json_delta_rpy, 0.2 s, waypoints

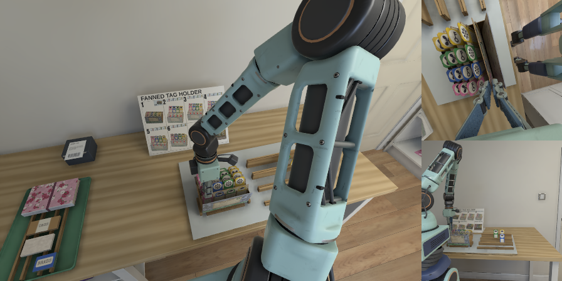R 366 28 150, -5 0 -100, -100 0 5, 7. Base. Head -15 45. Camera -1 114 783, 68 -18 -71, -26 -97 0

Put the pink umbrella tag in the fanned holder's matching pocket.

{"arm": {"position": {"x": 0.0, "y": -0.1, "z": 0.0}, "grip": 0.16}, "head": {"pan": 0.1, "tilt": 0.0}}
